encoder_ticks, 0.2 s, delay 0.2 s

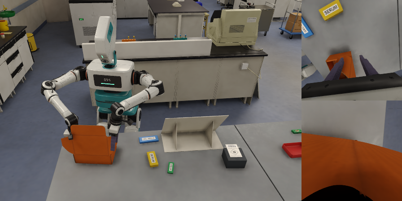R joints 96 22 -114 81 -80 69 -128, 517 -116 37, 0 0 -100, 8 -100 0, 9. L joints 108 30 -107 75 -70 79 -46, 569 157 184, 7 -13 -99, 100 5 6, 65. Torso joints 309. Base. Camera 1526 520 1164, -83 -12 -55, -15 99 1
3144,2298,747,2971,1137,2836,588,9,3275,2385,827,2896,1255,2941,1529,65,309,0,0,2048

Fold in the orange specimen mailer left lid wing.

3143,2293,745,2968,1135,2836,595,8,3256,2289,839,2800,1301,2984,1533,47,308,0,0,2048
